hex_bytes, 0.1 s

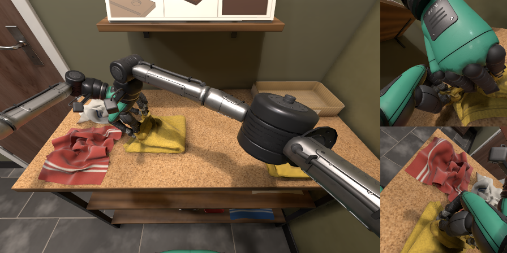R -183 395 332, 31 95 -3, -95 31 7, 0, tips 15 40 125, 22 48 125, 5 50 126, -13 47 121, -28 49 109. L -176 398 439, 43 90 7, -89 44 -15, 0, tips 16 -37 123, 22 -51 126, 3 -45 125, -13 -47 122, -28 -49 110. Base. Head 0 38. Camera 1256, 0 74 68, 100 0 0

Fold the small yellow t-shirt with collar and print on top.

800800800800800800FE6800800800800800800800800800800800800800800800800800800800800800FF3800800800800800800800800800800800800800800800800800800800800
